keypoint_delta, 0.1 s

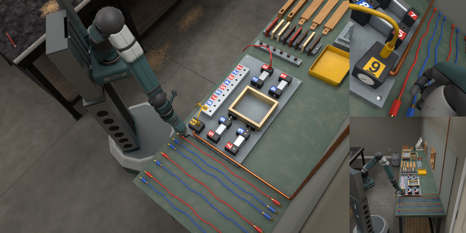R -182 1222 599, -14 97 17, 63 22 -75, 37, tips 15 11 112, 15 82 114, 6 43 74. Base. Camera 2100, -14 87 48, 99 16 0

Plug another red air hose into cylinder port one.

R507504494500500500501500501t500500500i500500500m500500500 B500500500
